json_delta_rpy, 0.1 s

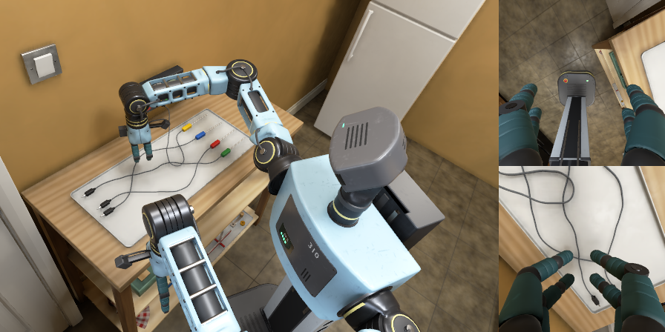R 362 -514 117, -5 -1 -100, 6 100 -1, 21, tips 18 -19 131, 19 19 131, -19 19 131, -19 -19 131. L 407 -59 231, 0 0 -100, 0 -100 0, 112, tips 19 66 131, 19 -66 131, -19 -66 131, -19 66 131. Base. Camera 496 238 948, -40 -55 -74, -90 40 19

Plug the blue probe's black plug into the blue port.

{"right": {"position": {"x": 12.3, "y": 13.2, "z": -4.6}, "rotation": {"roll": -0.1, "pitch": 0.1, "yaw": 4.0}}}
